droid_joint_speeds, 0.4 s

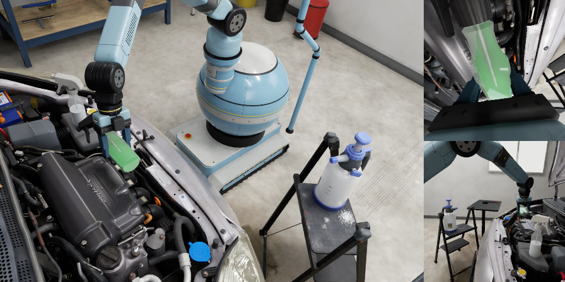R joints -1 49 36 77 -19 48 -55, 914 354 929, 13 29 -95, -99 1 -13, 61. Camera 1193 1031 1721, -49 -49 -72, -76 64 9

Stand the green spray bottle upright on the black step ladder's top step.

[-0.34, -0.28, -0.23, 0.33, 0.03, 0.06, 0.69, 0.44]
